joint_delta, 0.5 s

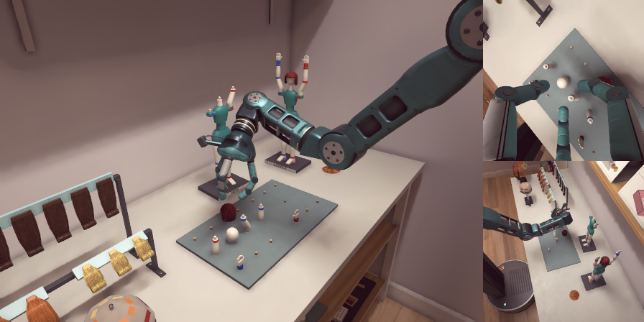R joints 0 33 74 65 -111 95, 527 149 143, -4 36 -93, 30 -89 -35, 52, tips 0 -34 152, 30 17 152, -29 17 153. Torso joints 677. Base. Camera -10 674 596, 61 -66 -44, -74 -67 -2

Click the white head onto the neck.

R467446458455536372500t500500500i500500500m500500499 B500500500
